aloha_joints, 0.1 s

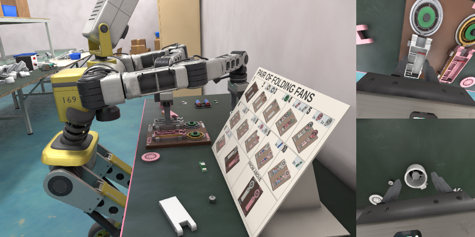R joints 94 -6 -92 43 -85 91 44, 550 30 802, 0 1 -100, -7 100 1, 78. L joints 97 14 -90 124 97 -88 109, 261 -2 799, 0 0 -100, -2 -100 0, 40. Torso joints 227. Base. Camera 221 -1014 1155, 8 94 -33, 99 -10 -5
[1.691, 0.245, -1.565, 2.167, 1.690, -1.532, 1.895, 0.36, 1.648, -0.099, -1.614, 0.744, -1.478, 1.587, 0.776, 0.71, 0.227, 0.000, 0.000, 0.000]

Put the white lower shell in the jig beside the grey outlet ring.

[1.680, 0.243, -1.580, 2.169, 1.671, -1.525, 1.897, 0.31, 1.633, -0.096, -1.621, 0.754, -1.484, 1.571, 0.782, 0.71, 0.227, 0.000, 0.000, 0.000]
